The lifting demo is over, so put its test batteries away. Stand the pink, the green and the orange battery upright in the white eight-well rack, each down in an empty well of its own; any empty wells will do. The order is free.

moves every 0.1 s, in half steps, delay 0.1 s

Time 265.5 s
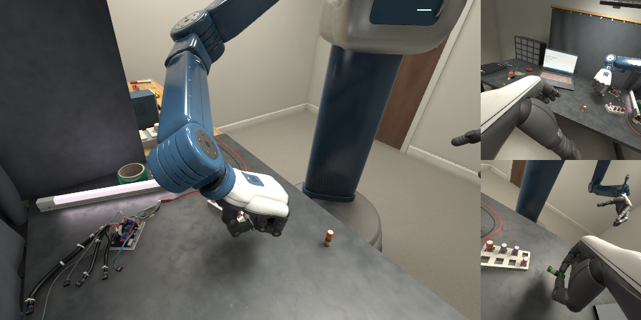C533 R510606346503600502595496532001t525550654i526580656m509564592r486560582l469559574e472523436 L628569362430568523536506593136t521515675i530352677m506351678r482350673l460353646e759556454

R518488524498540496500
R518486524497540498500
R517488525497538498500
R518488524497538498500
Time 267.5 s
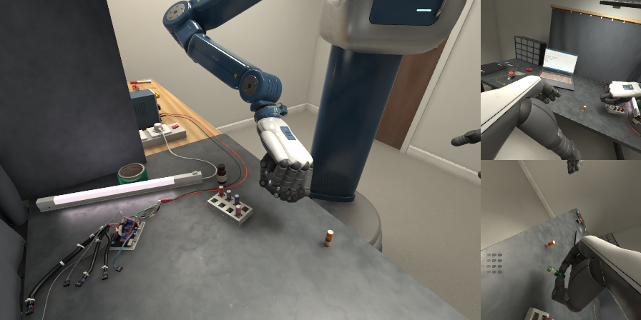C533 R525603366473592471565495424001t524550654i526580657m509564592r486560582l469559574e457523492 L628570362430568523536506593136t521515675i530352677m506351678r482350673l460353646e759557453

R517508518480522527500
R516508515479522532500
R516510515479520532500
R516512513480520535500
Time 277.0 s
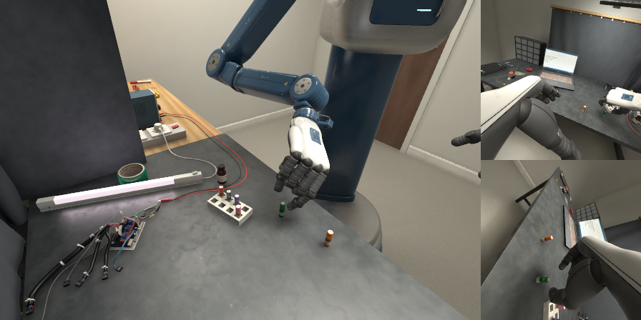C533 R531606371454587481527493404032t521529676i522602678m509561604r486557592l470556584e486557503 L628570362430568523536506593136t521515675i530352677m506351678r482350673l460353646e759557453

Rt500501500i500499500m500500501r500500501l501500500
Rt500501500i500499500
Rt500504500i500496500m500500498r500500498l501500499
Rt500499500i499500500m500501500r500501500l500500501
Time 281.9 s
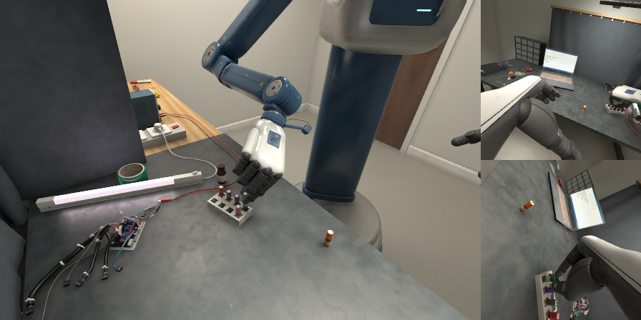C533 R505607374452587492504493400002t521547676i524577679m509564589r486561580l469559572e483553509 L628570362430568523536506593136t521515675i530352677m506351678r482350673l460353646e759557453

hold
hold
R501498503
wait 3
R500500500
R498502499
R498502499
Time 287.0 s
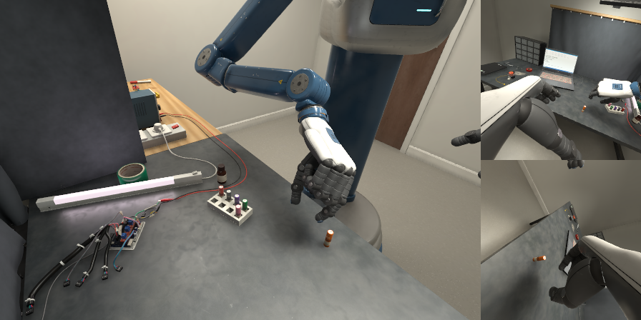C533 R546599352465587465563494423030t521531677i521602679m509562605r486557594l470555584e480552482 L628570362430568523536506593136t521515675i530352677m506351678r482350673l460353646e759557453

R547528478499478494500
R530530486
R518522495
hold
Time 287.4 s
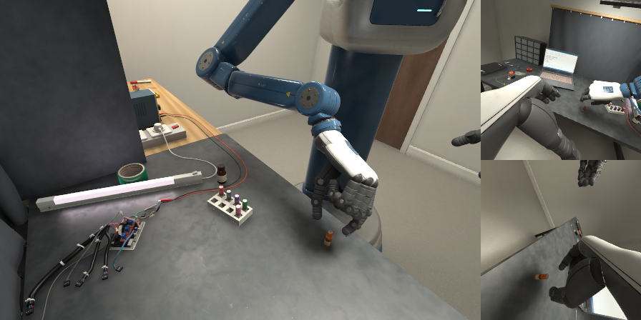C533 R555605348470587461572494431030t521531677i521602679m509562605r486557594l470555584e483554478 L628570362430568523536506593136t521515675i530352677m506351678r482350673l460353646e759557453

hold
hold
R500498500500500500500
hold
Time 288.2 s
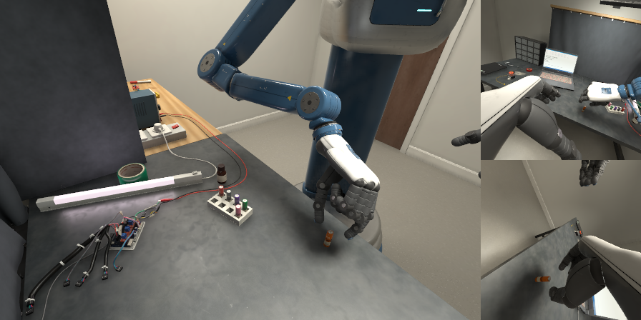C533 R555605347471587461572493431030t521531677i521602679m509562605r486557594l470555584e483554478 L628570362430568523536506593136t521515675i530352677m506351678r482350673l460353646e759557453

R500532504i500492499
R502530504t500505500i500492499
R502526504t500505500i500493500
R501516503t500505500i500495500
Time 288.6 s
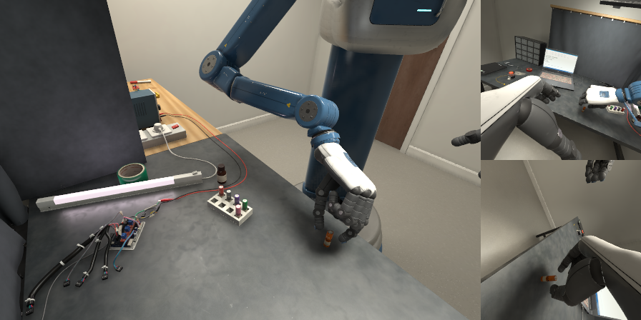C533 R555612348471587461572493431019t522537677i522593678m509562605r486557594l470555584e485556479 L628570362430568523536506593136t521515675i530352677m506351678r482350673l460353646e759557453

R499506502t500505500i501495500
Rt500505500i501493500
Rt500505500
Rt499506500i500494500
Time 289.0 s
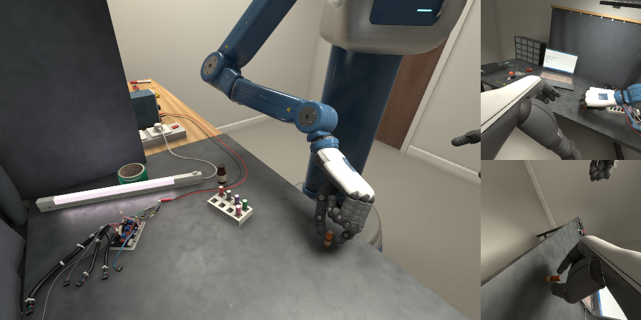C533 R555614348471587461572493431009t522543677i523585679m509562605r486557594l470555584e485556480 L628570362430568523536506593136t521515675i530352677m506351678r482350673l460353646e759557453

Rt499506500i500494500
Rt500506500i501494500
Rt500502499i500497499
Rt501505498i501495498m500500499r500500499l501500499
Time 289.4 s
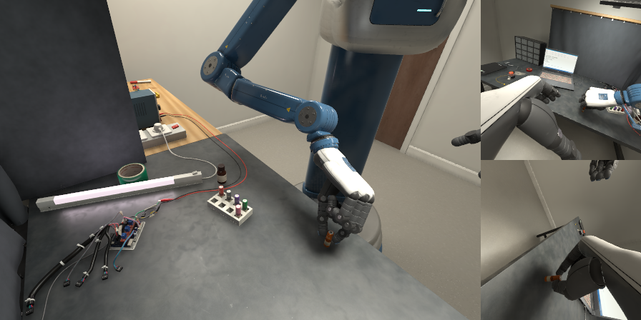C533 R555614348471587461572493431002t521548678i523580679m509562605r486557594l470555584e485556480 L628570362430568523536506593136t521515675i530352677m506351678r482350673l460353646e759557453

Rt501509497i501492497m500500495r500500496l501501496
hold
R499494502t501509498i501491497m500500495r500500496l501501496
R498474503t501510498i502490497m500500496r500500496l501501497
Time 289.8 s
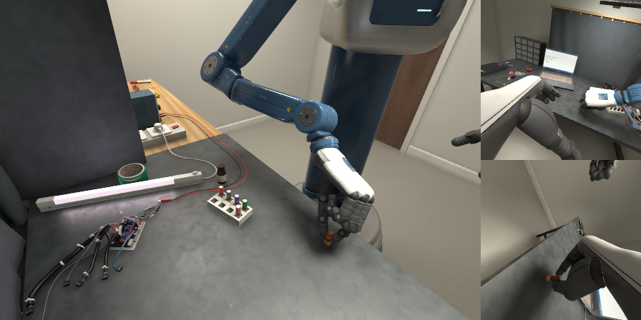C533 R555614348471587461572493431001t521549677i523580678m509562601r486557590l470556581e485556480 L628570362430568523536506593136t521515675i530352677m506351678r482350673l460353646e759557453

R492450505t501510497m500500496r500500496l501501497
R482426510m500500496r500501496l500501497
R469418515m500500496r500501496l500500497
R444432528m500500496r500501496l500501497
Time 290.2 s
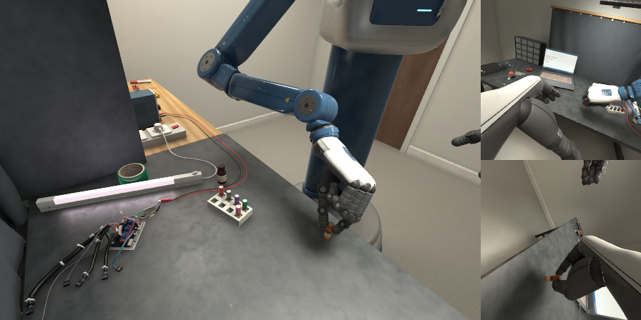C533 R553603349471587460572493431000t521549677i523579678m509562596r486557586l470558577e479551480 L628570362430567523536506593136t521515675i530352677m506351678r482350673l460353646e759557453

R422458540m500500496r499501496l500501497
R408482547m500500496r499501497l500501497
R402494549500498500500
R402498549m500501497r500502498l500501499
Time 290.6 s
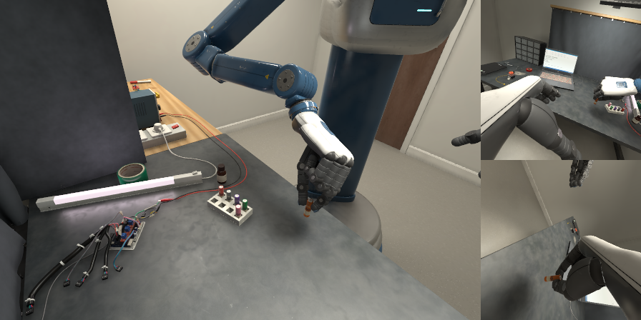C533 R537595357471587460572493431000t521549676i523579678m509563591r486558581l469559573e464535491 L628570362430567523536506593136t521515675i530352677m506351678r482350673l460353646e759557453

R404500550
R405500548503500499500
R405500548
R403498547502500501500r499501499
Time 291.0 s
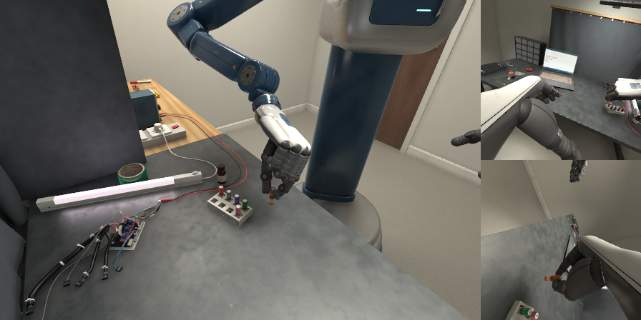C533 R516595367472587460573492432001t521549676i523579678m509564589r486560580l469560572e453513502 L628570362430568523536506593136t521515675i530352677m506351678r482350673l460353646e759557453

R406500549
R406500549
R408502547
R417512544502498501500
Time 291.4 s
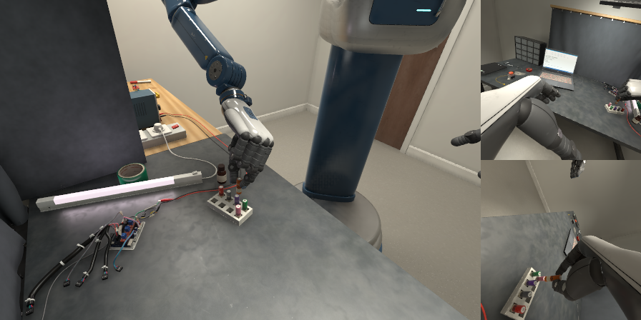C533 R496595377472587460573492432001t521549676i523579678m509564589r485561579l469560572e447489508 L628570362430568523536506593136t521515675i530352677m506351678r482350673l460353646e759557453

R430526538
R457542527
R483550515
R500540504
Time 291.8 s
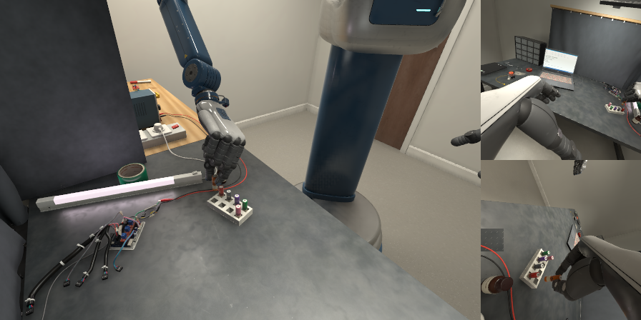C533 R484602383473587460574492433001t521549676i523579678m509564589r485561579l469560572e446486509 L628570362430568523536506593136t521515675i530352677m506351678r482350673l460353646e759557453

R503526502
R503510502
R502502504t502510498
hold
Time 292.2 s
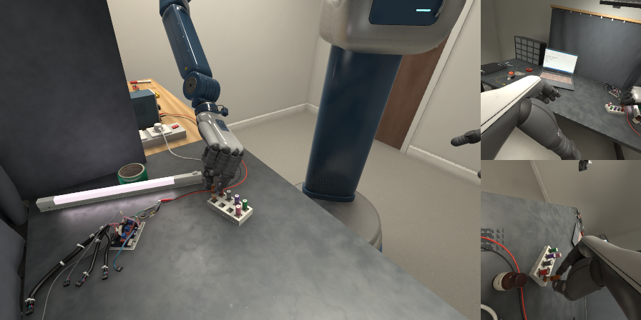C533 R483607383472587460574493433001t521549676i523579678m509564589r485561579l469560572e447490509 L628570362430568523536506593136t521515675i530352677m506351678r482350673l460353646e759557453

hold
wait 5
R503496502
hold
hold
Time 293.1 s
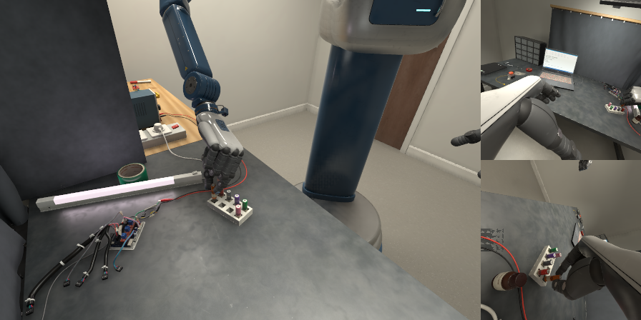C533 R483607383472587460574493433001t521549677i523579679m509564589r485561579l469560572e447490509 L628570362430568523536506593136t521515675i530352677m506351678r482350673l460353646e759557453

hold
R503496499
R502498497
R503500495
R504504498
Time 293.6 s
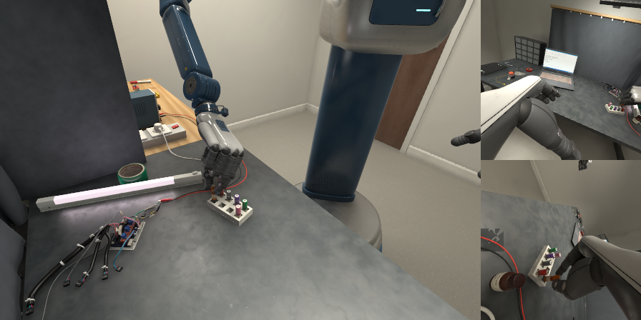C533 R483608383472587460574493433001t521549677i523579679m509564589r485561579l469560572e447490509 L628570362430568523536506593136t521515675i530352677m506351678r482350673l460353646e759557453

R503502499
R502502504
R502502504
R503504502
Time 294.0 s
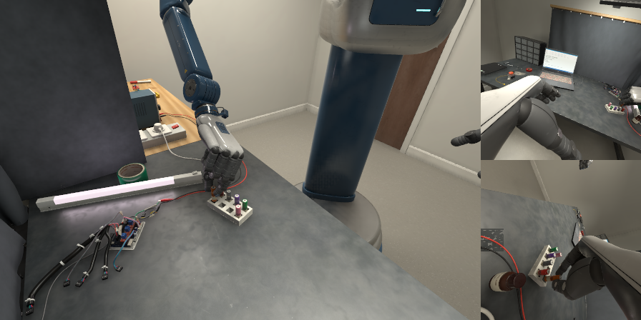C533 R483609382472587460574493433001t522549677i523579679m509564589r485561579l469560572e447491508 L628570362430568523536506593136t521515675i530352677m506351678r482350673l460353646e759557453

R503504502
R502502504
R501502503
R502506504
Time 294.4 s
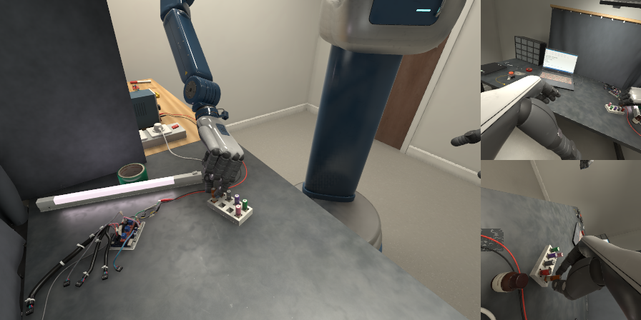C533 R483610382472587460574493433001t522549677i523579679m509564589r485561579l469560572e447493508 L628570362430568523536506593136t521515675i530352677m506351678r482350673l460353646e759557453

R503508502
R502508501
R502506501
R503504502t503510497i501491497
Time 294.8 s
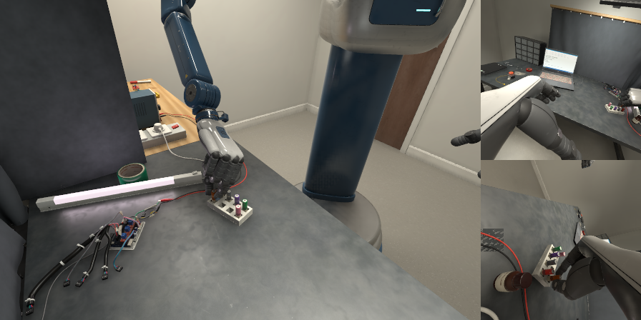C533 R483612382472587460574493433001t522549677i523579679m509564589r485561579l469560572e448495508 L628570362430568523536506593136t521515675i530352677m506351678r482350673l460353646e759557453

hold
hold
hold
Rt501509497i501492497
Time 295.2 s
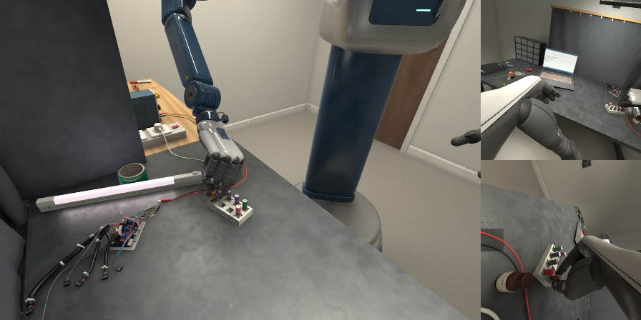C533 R484613382472587460574493433001t523549677i523579678m509564589r485561579l469560572e448495508 L628570362430568523536506593136t521515675i530352677m506351678r482350673l460353646e759557453

Rt500504499i500496499
Rt500500501i500501500
Rt500499500
Ri500501500
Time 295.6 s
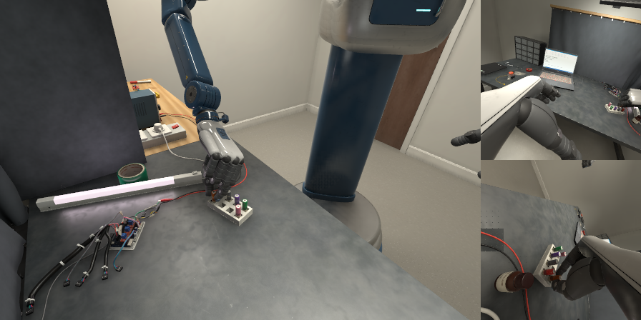C533 R484613382472587460574493433003t522548678i523581679m509564589r485561579l469560572e448495508 L628570362430568523536506593136t521515675i530352677m506351678r482350673l460353646e759557453

Rt501499499i500501500
R502492501t501500500i500500499
R502472501t500497500i499503500
R502450504t500494500i499508500m500499506r500500504l501497503
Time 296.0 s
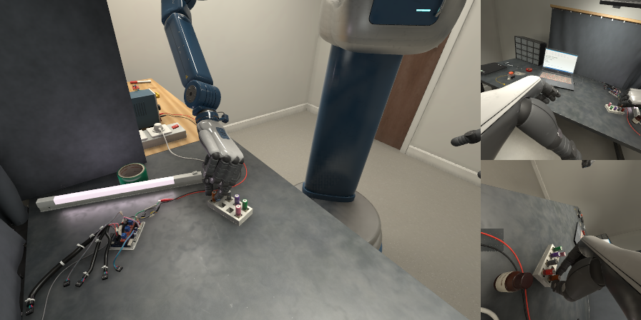C533 R483611382472587460574493433005t523546677i523581678m509564589r485561579l469560572e448493508 L628570362430568523536506593136t521515675i530352677m506351678r482350673l460353646e759557453

R502446511500504500500t499492500i498511500r501498505l500498504
R500456519500508500500t499490500i499512500m500499511r501497510l500497508e495462511
R498464522500512500500t499490500i499512500m500499508l500499505e495460508
R498464522500512500500t500490500i500511500m500501506r499500505e493450500
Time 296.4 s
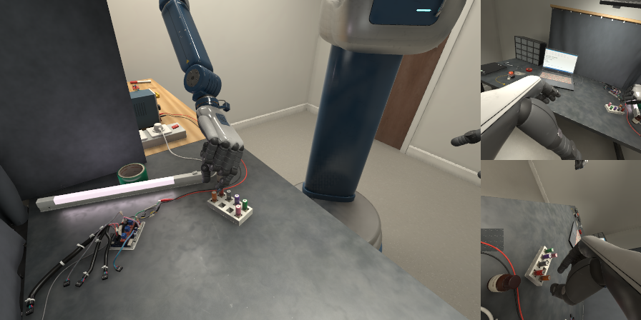C533 R483601385470587462570493429022t521535677i522595678m509562600r486557589l469556580e446484510 L628570362430568523536506593136t521515675i530352677m506351678r482350673l460353646e759557453

R499464521499512502500t500495500m500500503r499500503l501500502e490440489
R496472524501510503500m499500503r500500503l501500502
R499480528502510501500l501500502
R499486531500508500500m500500503r500500502l501500502e496440473
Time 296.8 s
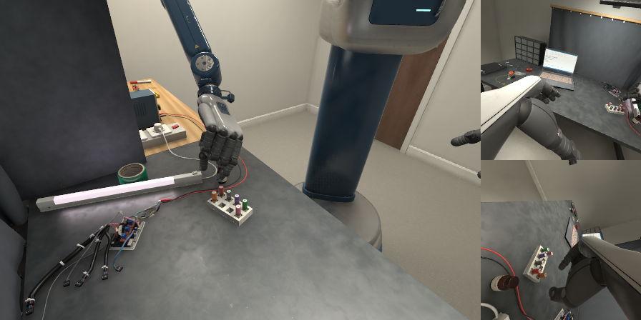C533 R482596389467587464565493424031t521530677i522602678m509562604r486557592l469556582e444471507 L628570362430568523536506593136t521515675i530352677m506351678r482350673l460353646e759557453

R497488531500508500500m500500502l500500502e496444473
R497488531500510500500
R495488530500510500500l500499502
R498488529502508501500l501499501
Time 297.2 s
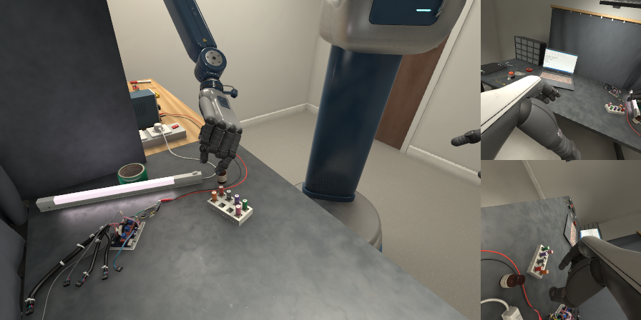C533 R481594395465587466559492420031t521530677i522603678m509562605r486557594l469556584e444461503 L628570362430568523536506593136t521515675i530352677m506351678r482350673l460353646e759557453

R493484543502514501500
R488476571502524501500
R486470588499530502500
R486472588501530503500
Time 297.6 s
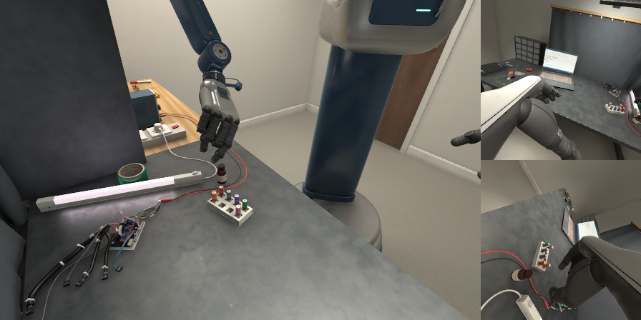C533 R479590408461587471546492412031t521530677i522603678m509562605r486557594l470555585e445448501 L628570362430568523536506593136t521515675i530352677m506351678r482350673l460353646e759557453

R487478575501524503500
R488482559503520502500e508462488
R493488541503514502500e506478487
R497494519
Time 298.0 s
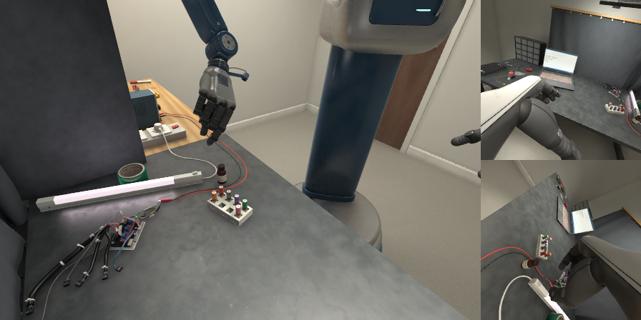C533 R476586421457587477533492406031t521530677i522603678m509562605r486557594l470555585e447439499 L628570362430568523536506593136t521515675i530352677m506351678r482350673l460353646e759557453

hold
hold
hold
hold
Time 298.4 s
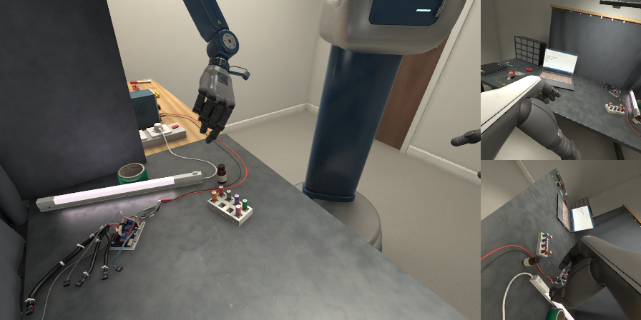C533 R476586421456587478533493406031t521530677i522603678m509562605r486557594l470555585e447439499 L628570362430568523536506593136t521515675i530352677m506351678r482350673l460353646e759557453

hold
hold
hold
hold
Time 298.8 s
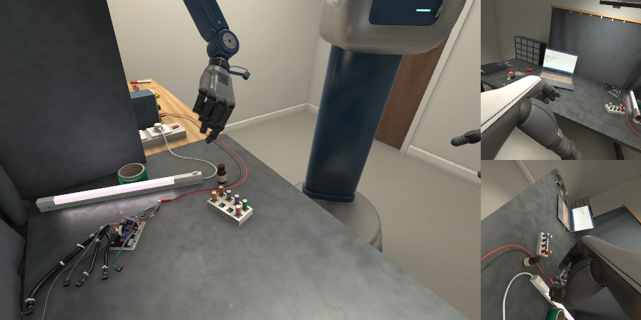C533 R476586421456587479533493406031t521530677i522603678m509562605r486557594l470555585e447439499 L628570362430568523536506593136t521515675i530352677m506351678r482350673l460353646e759557453

hold
hold
hold
hold
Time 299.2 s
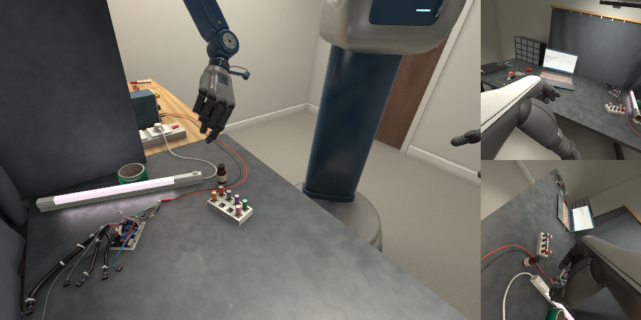C533 R476586421456587479533493406031t521530677i522603678m509562605r486557594l470555585e447439499 L628570362430568523536506593136t521515675i530352677m506351678r482350673l460353646e759557453

done
